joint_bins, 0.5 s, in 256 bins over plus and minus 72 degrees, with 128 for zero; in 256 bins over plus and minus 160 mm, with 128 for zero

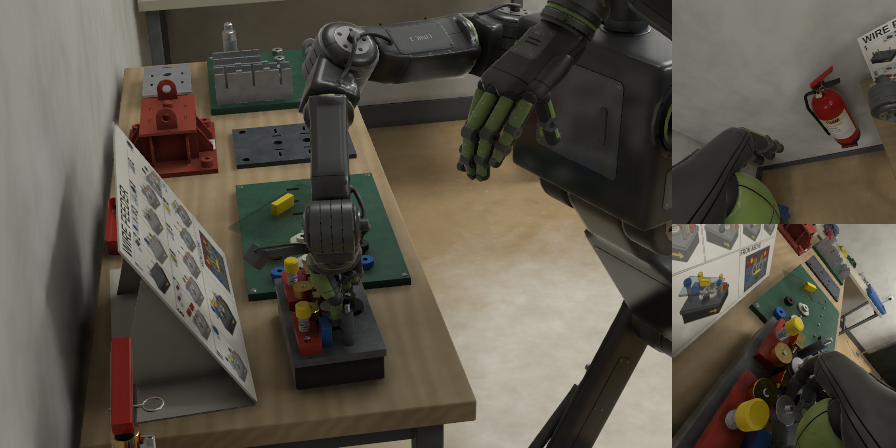R joints 100 2 -122 68 -67 102 -13, 462 -82 934, -13 6 -99, -37 -93 0, 15, tips 18 26 106, 17 67 108, 6 44 74, -10 40 66, -21 39 59. L joints 128 54 -80 113 95 -100 60, 403 212 1278, 0 0 -100, -100 0 0, 96, tips 15 12 123, 21 -106 124, 4 -106 125, -13 -107 122, -28 -104 102. Torso joints 448. Base. Camera 1109 1028 1766, -45 -76 -47, -85 53 -4

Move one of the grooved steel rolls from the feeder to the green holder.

132 129 130 130 130 131 128 0 128 133 126 129 123 126 128 128 123 128 128 124 128 128 124 128 128 128 128 128 128 128 255 128 128 128 128 128 128 128 128 128 128 128 128 128 128 128 128 128 128 128
